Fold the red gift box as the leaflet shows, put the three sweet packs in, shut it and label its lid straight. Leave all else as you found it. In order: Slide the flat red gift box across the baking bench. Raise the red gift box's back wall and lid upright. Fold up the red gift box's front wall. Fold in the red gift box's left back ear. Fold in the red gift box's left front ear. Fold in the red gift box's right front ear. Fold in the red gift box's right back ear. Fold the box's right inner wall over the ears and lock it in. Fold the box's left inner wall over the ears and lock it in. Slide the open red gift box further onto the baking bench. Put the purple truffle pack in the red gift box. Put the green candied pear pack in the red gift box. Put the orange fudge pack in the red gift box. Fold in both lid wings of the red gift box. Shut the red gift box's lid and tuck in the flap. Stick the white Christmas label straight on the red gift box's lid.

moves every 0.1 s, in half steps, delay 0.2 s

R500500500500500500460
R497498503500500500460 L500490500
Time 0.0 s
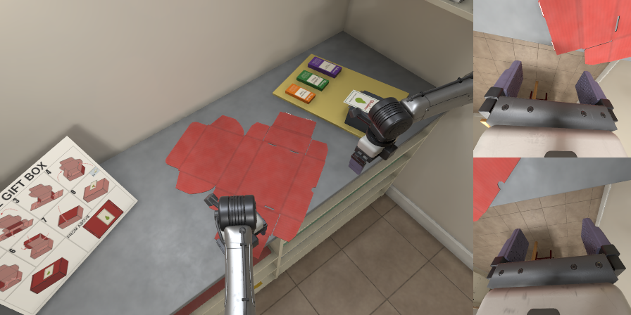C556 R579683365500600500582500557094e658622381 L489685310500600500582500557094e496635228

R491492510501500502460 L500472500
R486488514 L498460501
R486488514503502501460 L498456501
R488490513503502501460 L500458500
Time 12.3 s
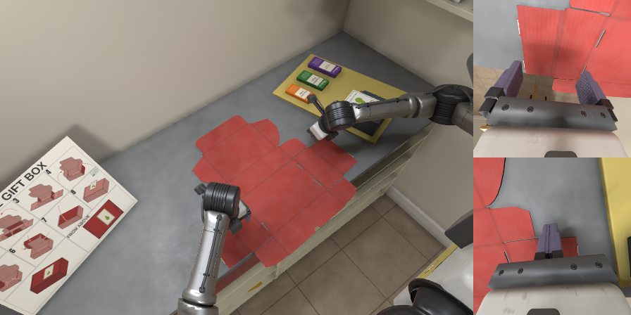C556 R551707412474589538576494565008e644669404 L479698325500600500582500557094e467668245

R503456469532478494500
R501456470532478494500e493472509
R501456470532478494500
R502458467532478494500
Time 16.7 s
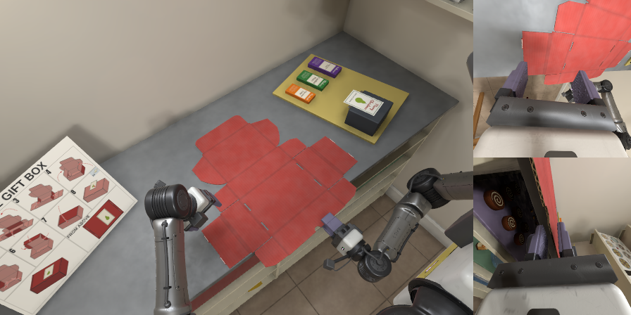C556 R548718339440500580500400500011e636717357 L461682329530591528570459558074e466663240

L455500511523494476500
R500502500 L455500511521494477496
L454498513521494477500
R499500498 L453500511521494477496
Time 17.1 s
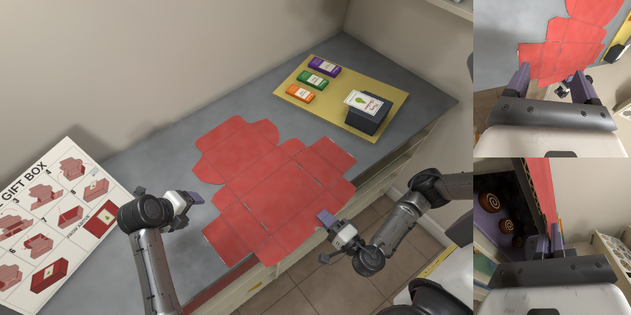C556 R547718340440499580500400500003e636717357 L453681332542581542560441554066e466665240

R489490489495496504500 L455506511521492477500
R477480479491490510500 L455510511519492476496
R466474472488486513500 L453518511521494475500
R463474471488486513500 L451528512521494477496
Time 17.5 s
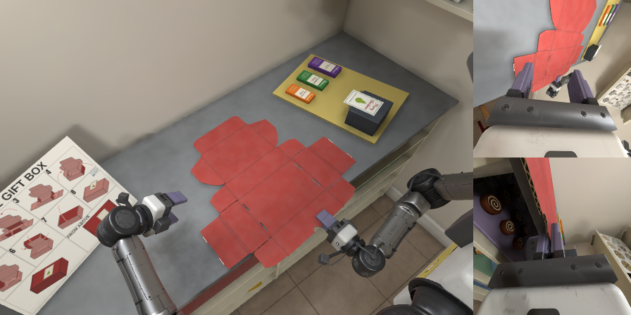C556 R546717339439500579502400502002e636717357 L444681334552565555546424546058e467668244

R460476468490484512500 L451540512521492477500
R459478466492484512500e468494495 L453546511519492478496
R461480470491484510500e467494498 L457548510518494480500
R462482474492486507500e471494496 L459550509518494480500
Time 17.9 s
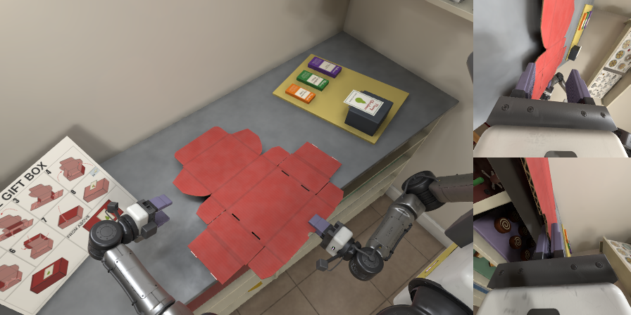C556 R538712333430500572510401510002e631717355 L434688336559546566529411536050e469672252

R471488479494490507500 L471540507514496486500
R485494489497494503500 L487520505506498493500
hold
hold
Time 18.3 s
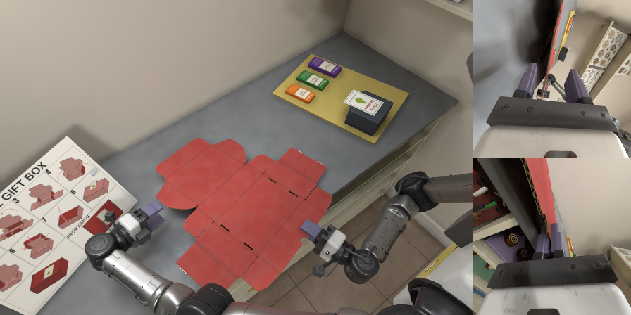C556 R531709328424500565514402516002e624716354 L426697338562530572517405526050e470670268

hold
L512506515500500500495
L526512529500500500489
L534518539
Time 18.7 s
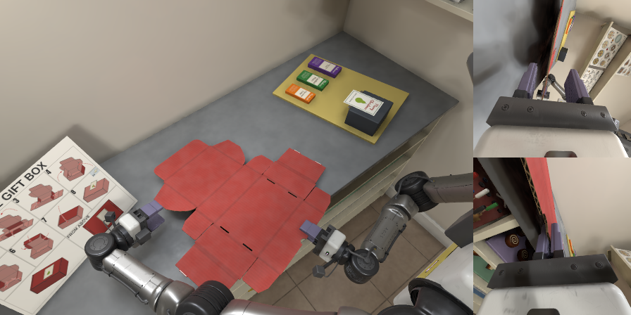C556 R531709328424500565513402516002e624715354 L427697338562531572517405526050e470670268

L533516537500498500489
L531514537
L530510534501500502466
L522488524512504510500
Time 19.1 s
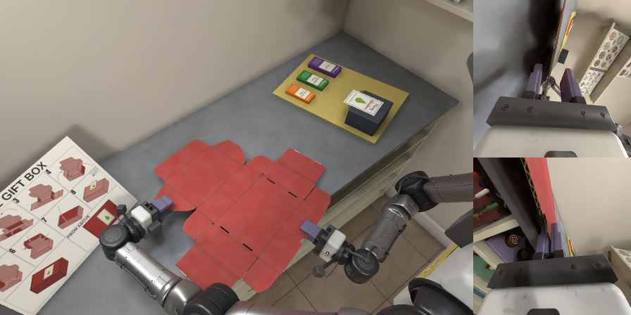C556 R531709328424500565513402516002e625715354 L434700347561531573517405526034e473677267

L513464512522506519500
L508450505528508524500
L511450502530510523500
R500502500 L515452501531510525500e499504479
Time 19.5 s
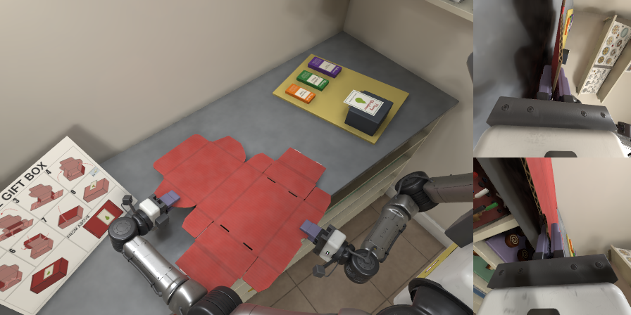C556 R531709328424500565514402516002e624716354 L438695350561528574528405513003e474679265

R500504500502500499500 L516456498531510525500e499504479
R499506498503500497500 L517466494532510522500
R497508499505500496500 L517474489533510520500
R498512501505500496500 L518482485533510520500
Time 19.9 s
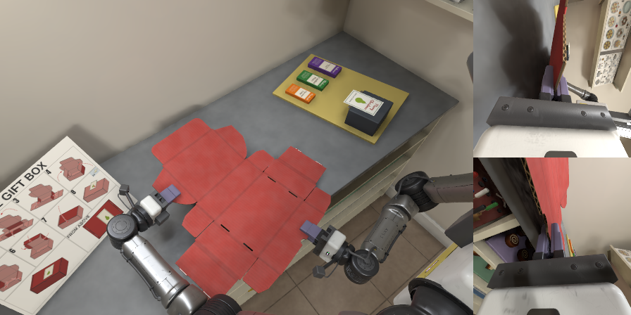C556 R531709327424500565513402515002e625716354 L440687350561523575542410493002e474680262

R496512501505500496500 L521486481532510522500
R494512502504502494500 L524488478533508524500
R494510500506502493500 L525490476531508525500
R494510502507502495500 L528494472530506523500
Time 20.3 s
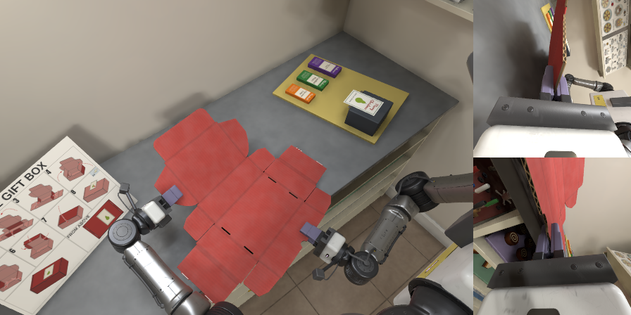C556 R531712327424500565510401511002e625716354 L443682347563515576554421471002e475683259

R494510502507502495500 L529496470530506523500
R494512502505502496500 L531500469530506523500
R494512502505502496500 L530502467530506523500
R494510502507502495500 L531504465530506523500e523526464
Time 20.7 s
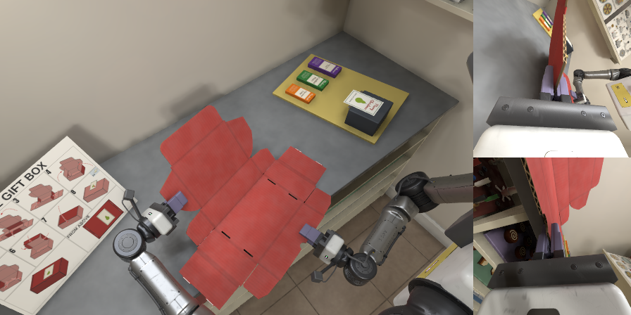C556 R531715327424500565505400506002e625716354 L448680341563509577566441453002e478689252

R496510501507502495500 L531508465530504523500e524526463
R496510501505502496500 L533510464530504523500
R497508503506500498500 L535508463528504524500
R497504503502500499500 L538502464527502526500
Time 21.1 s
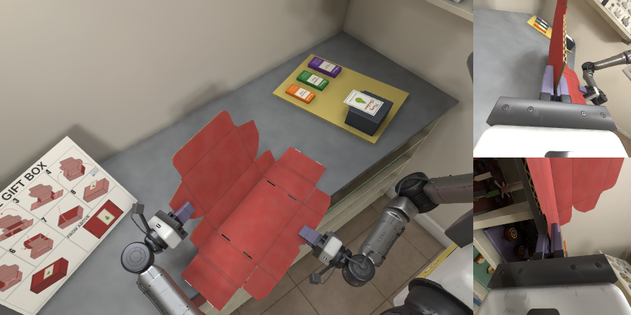C556 R531717327424500565501400502002e625716354 L454681334563503577573465441002e483694245

L539498468526502529500
L542498469526502529500
L541500467526502529500
L541504467525502527500
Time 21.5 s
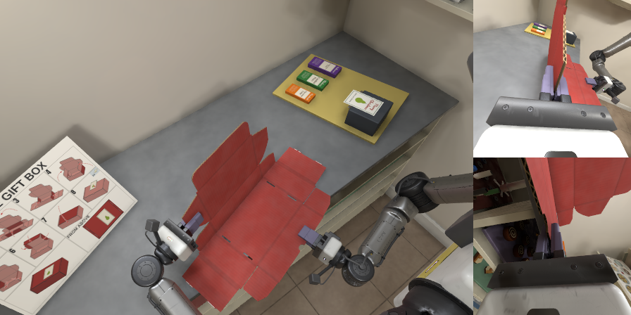C556 R531718327424499565500400500002e625716354 L461681327564501577577493437002e489700238

L541506467523502528500
L541510467523504528500
L539514468523506528500
L536516471521512528500
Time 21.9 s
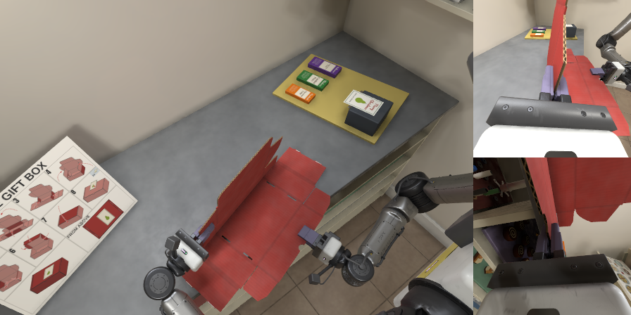C556 R531718327424500565500400500002e625716354 L469682320564501577575521438002e496705232

L533518475517518528500e508504488
L529518476513522529500
L528520477511524530500
L528522479511524530500
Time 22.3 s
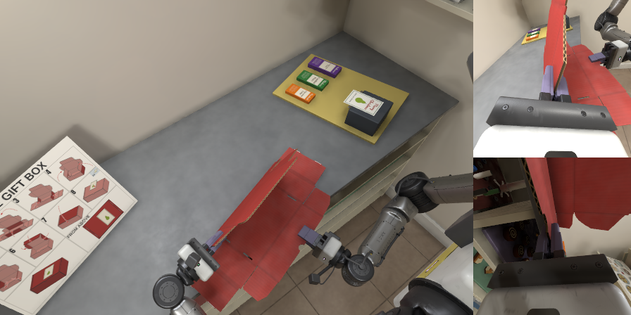C556 R531718327424500565500400500002e625716354 L476685314569505572563545437002e501708228

L528524479509522531500
L526528479509520531500
L525530480508520531500
L523530483506520532500
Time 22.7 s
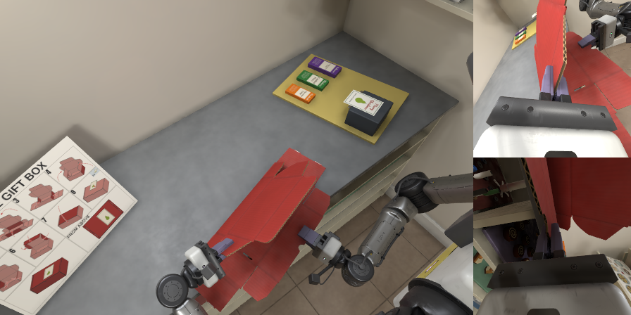C556 R531718327424500565500400500002e625716354 L482690310576517563541563434002e501707226

L521532483503520531500e492486478
L515526488498514518500e488484479
L510518492
hold
